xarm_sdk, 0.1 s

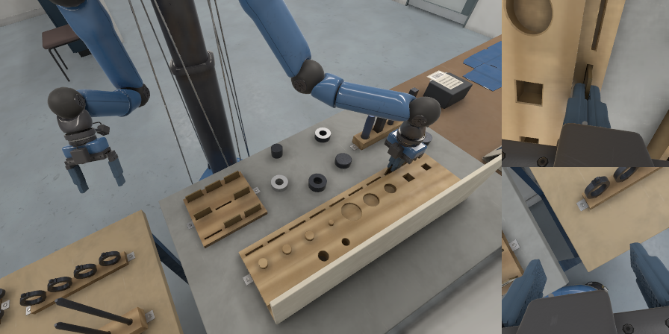R 415 -261 205, 50 0 -87, 0 -100 0, 94. L 433 604 50, 0 0 -100, -94 -34 0, 4. Base. Camera 886 148 760, -62 0 -79, 15 98 -11
right.set_servo_cartesian([415.5, -261.3, 204.9, -179.9, -30.0, -0.1])
right.set_gripper_position(850)
left.set_servo_cartesian([432.8, 603.6, 49.8, 179.8, 0.0, -70.2])
left.set_gripper_position(33)
base.move(0.0, 0.0, 0.0)

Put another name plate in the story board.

right.set_servo_cartesian([415.6, -261.1, 204.9, -180.0, -30.0, -0.1])
left.set_servo_cartesian([432.8, 603.7, 48.5, 179.7, 0.1, -70.2])
left.set_gripper_position(163)
base.move(0.1, -0.1, 0.0)
